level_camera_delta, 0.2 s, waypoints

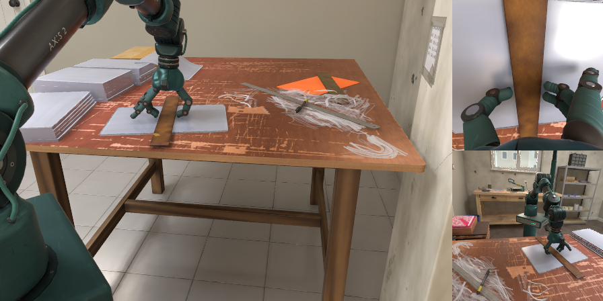R -184 379 1117, -10 100 0, -99 -10 -4, 51, tips 0 -35 131, 35 96 135, 12 34 134, -12 34 134, -35 98 133. Camera 391, -1 41 91, 100 2 0

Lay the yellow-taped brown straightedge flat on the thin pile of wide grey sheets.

R500499500500500500502t500498500i500504496m500500500r500501500l500504496
